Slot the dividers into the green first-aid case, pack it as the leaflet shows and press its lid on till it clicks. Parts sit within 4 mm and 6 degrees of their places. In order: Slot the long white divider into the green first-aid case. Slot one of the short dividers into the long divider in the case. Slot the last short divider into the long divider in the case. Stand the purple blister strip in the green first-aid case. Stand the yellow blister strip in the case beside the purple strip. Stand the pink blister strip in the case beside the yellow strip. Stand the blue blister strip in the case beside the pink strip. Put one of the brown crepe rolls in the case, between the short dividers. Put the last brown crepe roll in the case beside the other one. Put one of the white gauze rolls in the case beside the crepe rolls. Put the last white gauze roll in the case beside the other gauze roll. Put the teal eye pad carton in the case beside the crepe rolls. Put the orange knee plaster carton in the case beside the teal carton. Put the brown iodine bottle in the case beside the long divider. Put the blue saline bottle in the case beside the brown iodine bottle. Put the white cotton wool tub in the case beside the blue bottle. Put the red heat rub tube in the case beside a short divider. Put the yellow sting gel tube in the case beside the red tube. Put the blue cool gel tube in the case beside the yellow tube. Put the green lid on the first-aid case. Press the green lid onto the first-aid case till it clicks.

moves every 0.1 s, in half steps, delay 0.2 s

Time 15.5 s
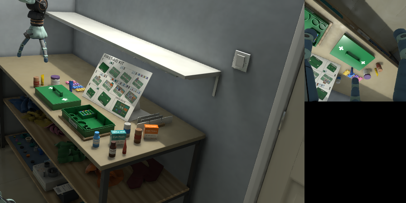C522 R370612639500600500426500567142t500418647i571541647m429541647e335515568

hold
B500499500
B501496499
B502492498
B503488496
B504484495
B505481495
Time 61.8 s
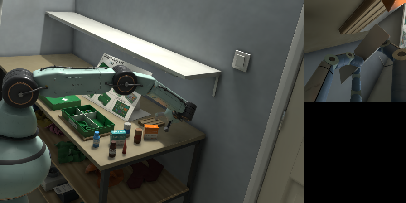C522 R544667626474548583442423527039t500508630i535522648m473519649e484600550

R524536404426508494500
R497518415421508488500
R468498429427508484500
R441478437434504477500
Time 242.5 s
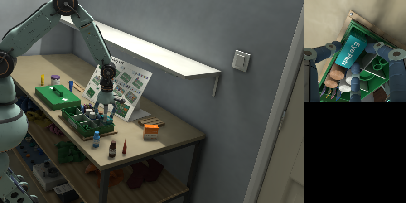C522 R464671610501600502422502438048t500462647i526515646m476515647e412539600

R562446497504468498500
R593462495506454498500
R609480493508444497500
R617492493510438495500
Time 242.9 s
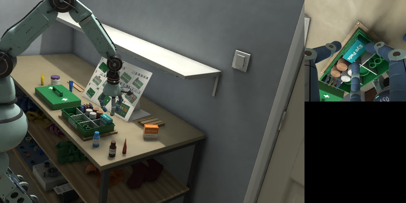C522 R474660610502600505433505426048t500462647i526516647m476515647e410537598

R619500494511436493500
R617504493511438491500
R613506493511440489500
R603508494509446489500
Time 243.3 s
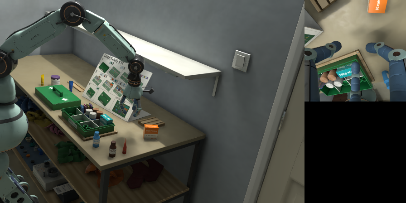C522 R499658609501599513474513404048t500462647i526516647m476515647e423549595

R591512495509454489500
R562520497507468493500
R534524499502482494500
R512516501
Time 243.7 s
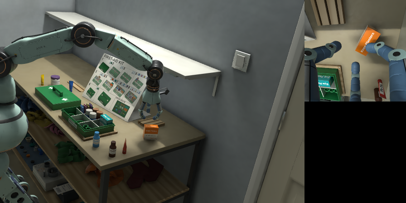C522 R521661608501598520515520403048t500462647i527516647m476515647e438573590

hold
R500500500
hold
Rt500499500i507504500m490505500
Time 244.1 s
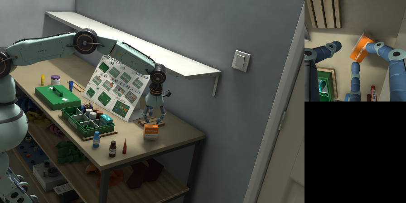C522 R522663608502598520518520404048t500462647i526516647m476515647e439576590

R500502500t500487500i518510500m480511500
R500506500t500482500i520512500m478512500
R500508500502500500500
R500512500
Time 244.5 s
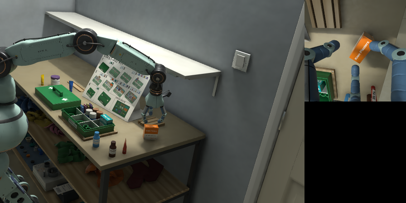C522 R523663608502598520518520404078t500452647i540523647m460523647e439576590

R500520500
R500530500500502502500
R500536500i501500500
R500534500500500500500
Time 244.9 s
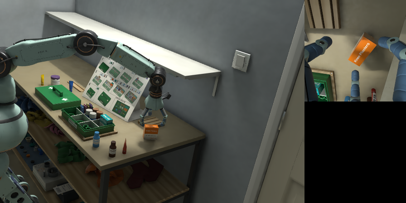C522 R523666608502598521518521404094t500445647i547528647m453527647e439577590

R500520500
hold
hold
R500500500i495497500m505497500
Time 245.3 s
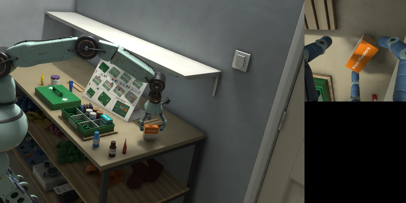C522 R523672608501598521517521404094t500444647i548528647m453527647e441581590

hold
Ri495497500m505497500
Ri495497500m505497500
Ri495497500m505497500
Ri495497500m505497500
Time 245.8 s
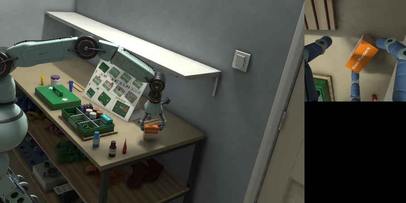C522 R523672608501598521517521404086t500444647i542524647m458524647e441581590

Ri495497500m505497500
hold
Ri496499500m504499500
hold
hold
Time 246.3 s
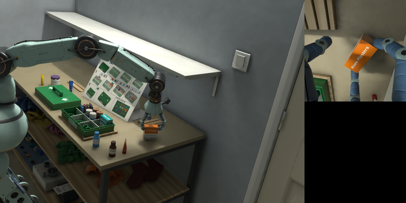C522 R523672608501598521517521404082t500444647i541522647m460522647e441581590

R500476500m504500499
R500448500
R494424500500504500500
R482416501500510500500
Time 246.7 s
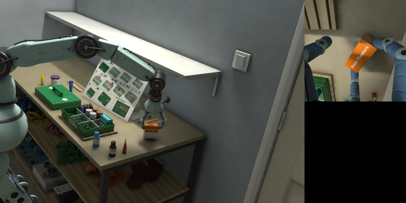C522 R523668608502598521517521404082t500444647i541522647m460522647e440580590

R456418500498522500500
R428430500498534502500
R404452500498546502500
R388474501498554502500
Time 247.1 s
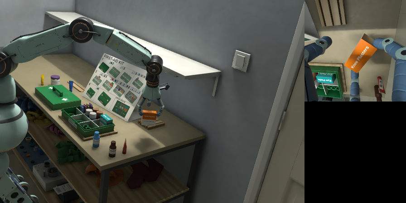C522 R513650608505598520501520402082t500444647i541522647m460522647e430557591

R377488502498558502500
R375496502498560502500
R378500500500560502500
R382504500502558500500
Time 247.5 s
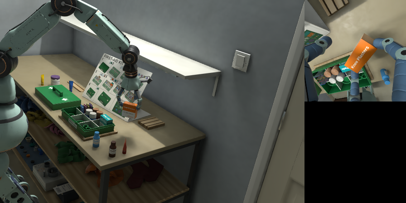C522 R488646608513598515460519411082t500444647i541522647m460522647e409536593

R392508499502552500500
R406514500502544500500
R436524501502530500500
R466530501502516500500
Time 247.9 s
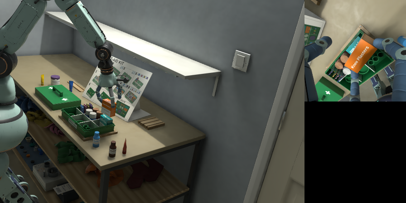C522 R465648608520597511429522433082t500444647i541522647m460522647e393525594

R488520499500506502500
hold
hold
R498522498502500498500
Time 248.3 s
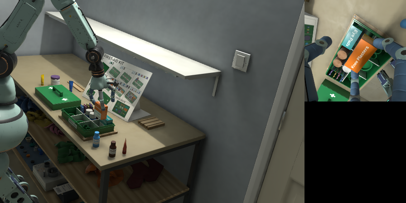C522 R461652608520597510424522439082t500444647i541522647m460522647e392525594

R498546498502502496500
R498554496
R498552498
R498548500
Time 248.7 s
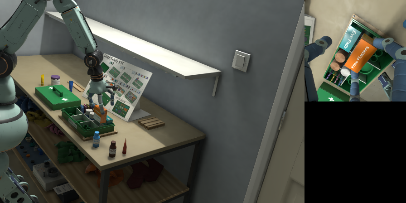C522 R460660607522597511423524440082t500444647i541522647m460522647e398528595

R500546500
R500538500
R500528500
R498514500
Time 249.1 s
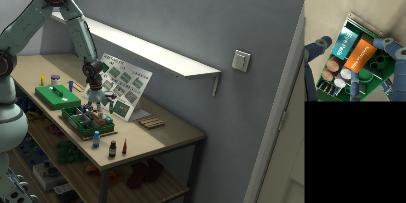C522 R460670607522597511423524440082t500444647i541522647m460522647e405533597

R500504500
hold
hold
Ri505503500m499503500
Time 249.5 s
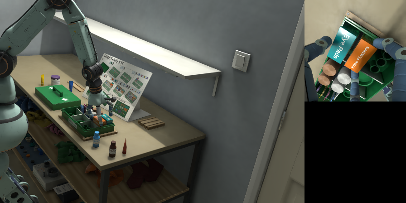C522 R460672608522597511424524440082t500444647i541522647m460522647e407534597

Rm498504499
Ri505503500m499504499
Ri503502500m500501500
Rm500499500
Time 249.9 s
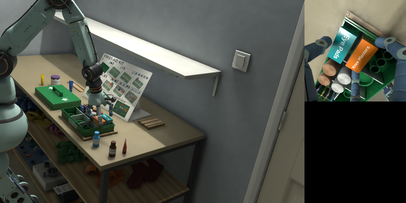C522 R460672608522597511424524440087t500444647i544524647m459525646e407534597

Ri500501499m500498500
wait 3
R500476500
R504452494
R513442469502500504500
R525446440503498508500
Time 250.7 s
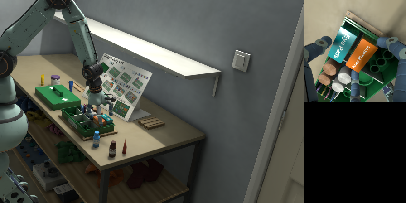C522 R461668607522597511424524440088t500444647i546526646m459524646e403531596

R537462415505498512500
R542482401505498514500
R545494393505498514500
R545500393505498514500
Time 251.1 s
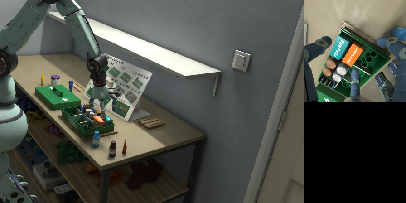C522 R465659596517598513423521440088t500444647i546526646m459524646e402529589

R545502393505498514500
R542504397503498512500
R540508405503500512500
R535512417503500510500
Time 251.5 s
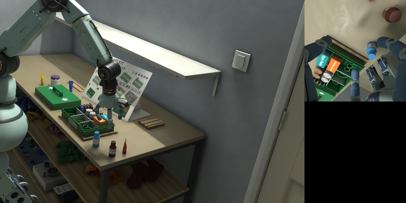C522 R476658570504598518422514439088t500444647i546526646m459524646e414538574

R525522444502500506500
R512526471
R505518488500498502500
hold
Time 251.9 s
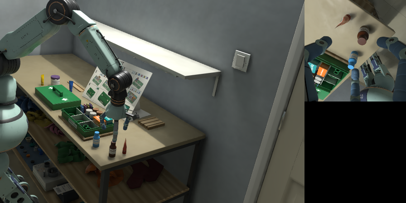C522 R482661554497598520421510439088t500444647i546526646m459524646e421547566

hold
hold
R500502502t500512499i489494500m510494500
R500504502500502498500t500512499
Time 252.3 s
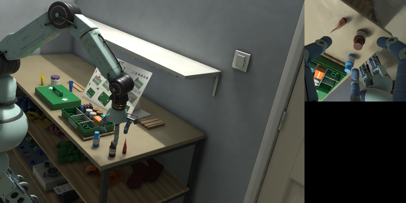C522 R482663553496598520422510438088t500444647i546526646m459524646e422548566

R498506500t500512500i489494500m510494500
R498506500t500512500i489494500m510494500
R498508500t500511500i490494500m510494500
R498510500t500512500i490494500m504498500
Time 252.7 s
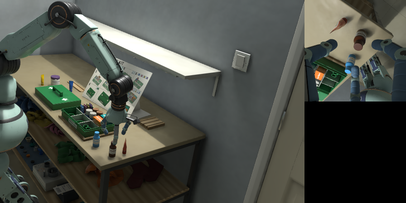C522 R482664553497598520421511439063t500457646i535520646m469518646e422548566

R498520500t500510500i496498500m504498500
R498530500t500504500i496498500
R500534500i499500500m500499500
R500532500t500503499i494497498m505497498
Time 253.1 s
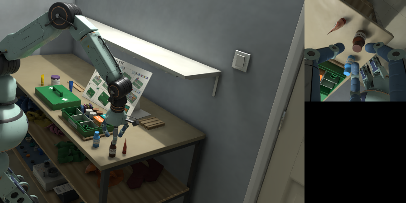C522 R481667553497598520421511439041t500472646i525514647m476514646e423550565

R500522500t500503500i498499500m501499500
Rt500502499i497498499m503498499
Rt500499501i502501501m498501501
Rt500502499i497498499m503498499
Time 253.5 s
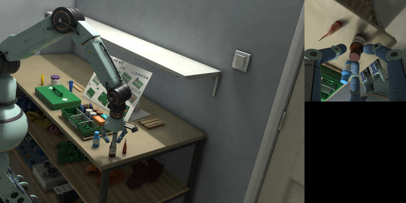C522 R481673553497598520421511439034t500474646i522512646m479512646e425552565

Rt500503501i497498501m503499501
Rt500504501
Rt500503501i497499501m502499501
Rt500505500i496498500m504498500
Rt500506500i495497500m504497500
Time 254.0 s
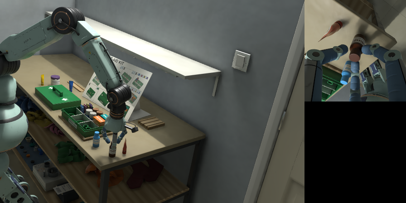C522 R481673553498598520421511439029t500476647i519511647m481511646e425552565

Rt500505500i495497500m504497500
Rt500505500i495497500m504497500
Rt500500499i500500499m502499500
Rt500504498i495497497m504498498
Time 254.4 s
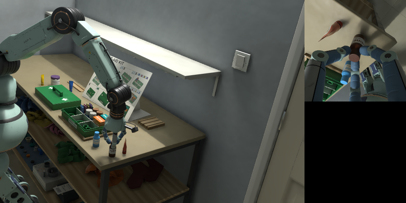C522 R481673553498598520421511439020t500482647i515509647m485509647e425552565

Rt500508496i491494495m508495495
Rm508496496
Rt500507497
Ri492495496
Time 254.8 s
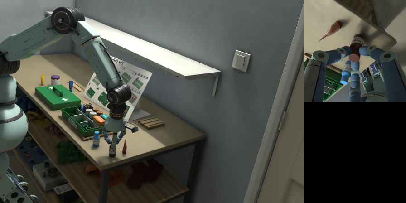C522 R481673553497598520421511439017t500483646i514508647m486508646e425552565

hold
hold
R500472500
R500440502
R495416508500498500500
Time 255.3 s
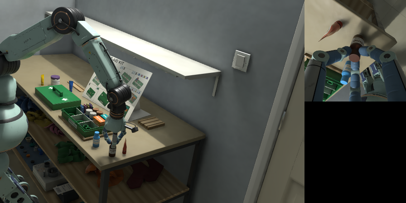C522 R481672553497598520421511439017t500483646i514508647m486508646e424551565

R487408517500494500500
R471412538498484498500t500508497i490494495m508495495
R453426562496472498500i489493494m510494494
R435452585496464500500t500509496
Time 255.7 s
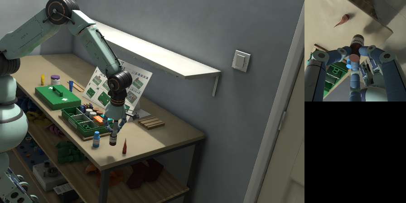C522 R479654556498598520423511437017t500483646i514508647m486508646e414539570

R426476596496458500500m510494495
R422490602498454500500
R419498606498454500500
R419500608498454500500
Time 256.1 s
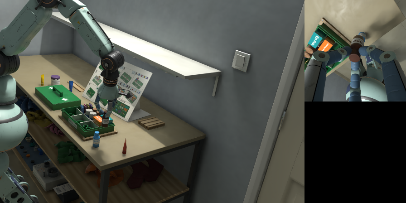C522 R467645572495599516441510420016t500484646i514508647m487508646e404531579

R419500608498454502500
R419498606500454502500
R419500604500454502500
R421500604500454502500
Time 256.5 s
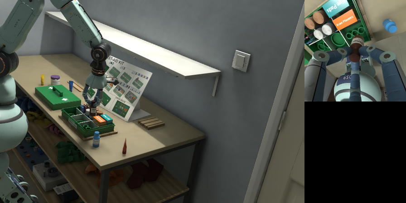C522 R447645598490599510476507403016t500484646i514508647m486508646e389523591

R421502604502454504500
R426508600502456504500
R432520591502462504500
R446538572502470504500
